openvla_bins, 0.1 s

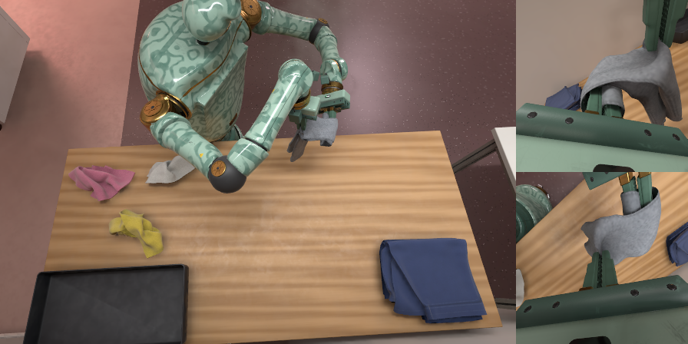R 135 -144 895, 21 42 88, 91 24 -33, 3. L 225 -132 922, -13 97 -19, -74 3 67, 3. Base. Camera 1108, 0 -36 -93

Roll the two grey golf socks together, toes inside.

130 128 128 128 128 128 0 128 128 128 131 102 133 0 128 128 128
